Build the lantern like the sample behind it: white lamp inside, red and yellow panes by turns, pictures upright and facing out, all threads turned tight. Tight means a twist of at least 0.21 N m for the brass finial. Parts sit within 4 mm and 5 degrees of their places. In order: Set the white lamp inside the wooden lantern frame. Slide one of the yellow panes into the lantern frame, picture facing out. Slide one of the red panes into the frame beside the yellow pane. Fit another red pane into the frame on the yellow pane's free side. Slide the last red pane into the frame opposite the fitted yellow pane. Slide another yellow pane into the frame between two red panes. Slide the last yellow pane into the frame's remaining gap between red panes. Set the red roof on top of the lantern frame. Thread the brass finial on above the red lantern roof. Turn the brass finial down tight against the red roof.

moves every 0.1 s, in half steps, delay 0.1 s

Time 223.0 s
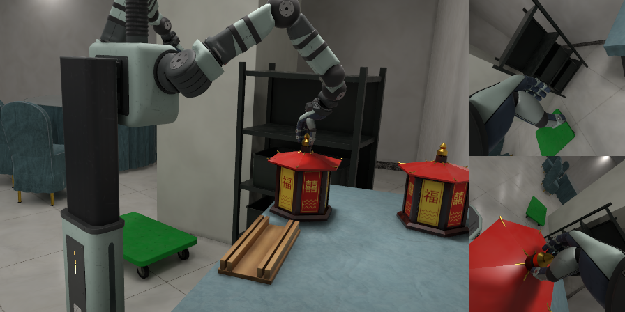C513 R560560582500600501446499584039t513514605i517565606m503565605r489565602e530465542 L448512687500600500432500427051t513493604i518429605m503429605r489429602e420439607

R496500498498390498500
R498500498498390498500
R498498498498392500500
R498498498498396500500
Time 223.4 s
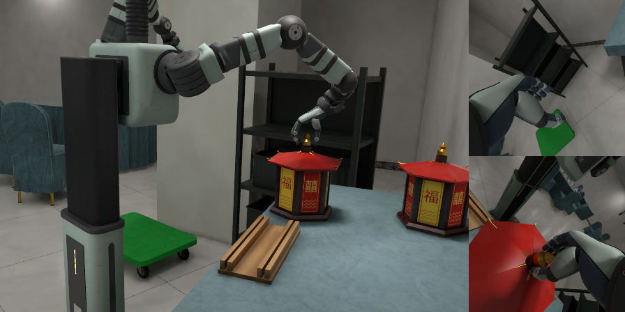C513 R561561581499600501401499517039t513514605i517565606m503565605r489565602e537478550 L448512687500600500431500427051t513493604i518429605m503429605r489429602e420439607

R498498498500404498500
R496498498500416498500t500502500i500498500m500498500r500498500e481504561
R494498501498434500500t500504500i500497500m500499500e472490559
R494496501498454500500t500501500i500499500r500499500
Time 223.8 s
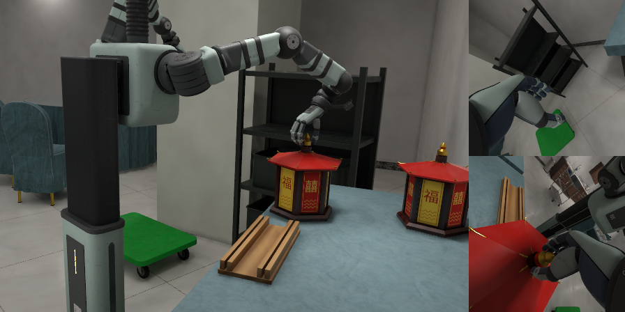C513 R561561581499600500413500450037t513515605i517564606m503564605r489565602e536484561 L448512687500600500431500427051t513493604i518429605m503429605r489429602e420439607

R496498498500478500500m500499500
Rt500499500i501500500r500499500
hold
Ri500499500
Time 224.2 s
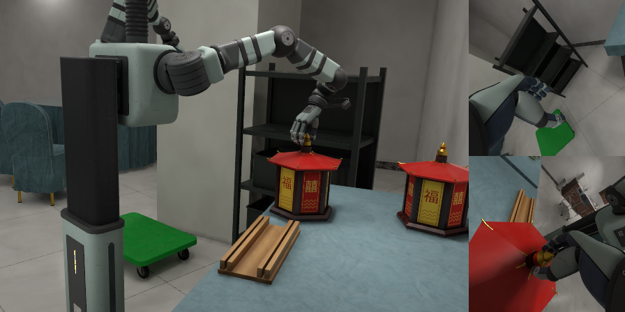C513 R561561582499600500422499437035t513515605i518563606m503563605r489564602e532484567 L448512687500600500432500427051t513493604i518429605m503429605r489429602e420439607

Rt500502500i500497500m500498500r500498500
R494498499500500498500i500498500m500499500r500496500e493494509
R496498496t500507499i500496499m500498500r500494500e491492511
Rt500502500i500497500r500499500
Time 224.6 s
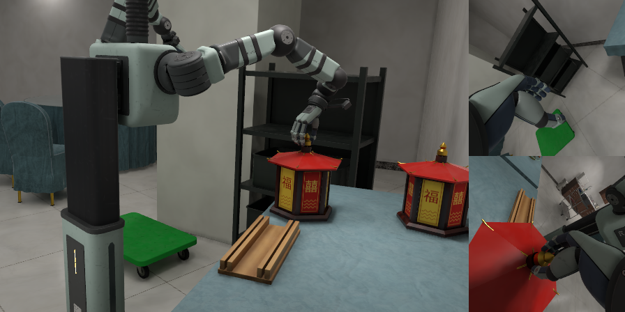C513 R561561581500600500422500437032t513517605i518561606m503562605r490560602e532483568 L448512687500600500432500427051t513493604i518429605m503429605r489429602e420439607

Rt500504500i500495500m500495500r500497500
Rt500499500i500496500m500495500r500495500
Ri500495500m500495500r500495500
Ri500499500m500495500r500495500
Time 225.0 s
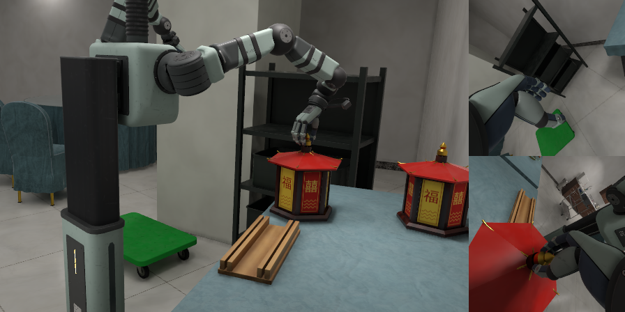C513 R561561581500600500422500437025t513519604i518557605m503557605r490555602e531482568 L448512687500600500432500427051t513493604i518429605m503429605r489429602e420439607

Rm500495500r500495500
Rt500504499i500497499m500499499
Rt501510499i499493499m500499499
Rt501514497i499491498m500497498
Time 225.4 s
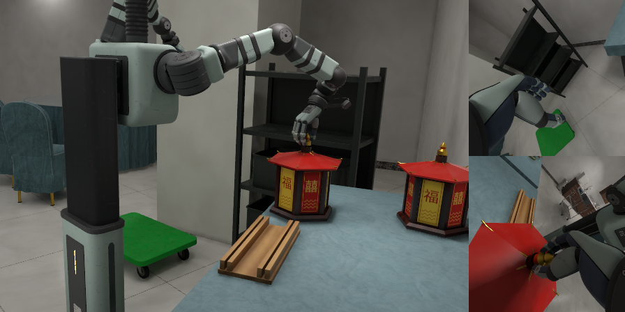C513 R561561581500600500422500437024t513519604i518555605m503555605r490550602e531482568 L448512687500600500432500427051t513493604i518429605m503429605r489429602e420439607

R496498500500506498500m500496498
R496500500500522498500t501513497i500490497m500494498r500499500
R496502498500544500500t501513497i500489497
R496502498500566500500t501515496i499488496m501493498r500499500
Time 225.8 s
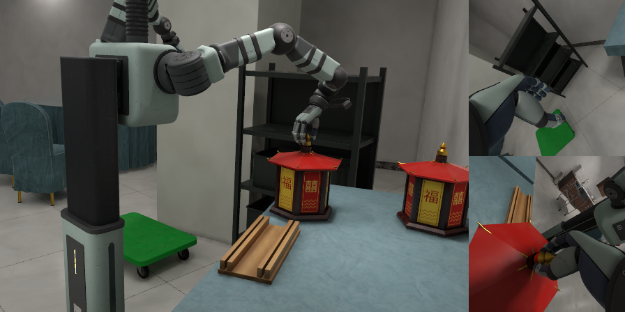C513 R561561581500600499415500447021t513521604i518555606m503555605r490549602e532482567 L448512687500600500431500427051t513493604i518429605m503429605r489429602e420439607

R496502498502584500500t502518495i499488496
R496502500502598500500t502519495i499487496
R496500500500606502500i499488496m500493498
R496500500500606502500
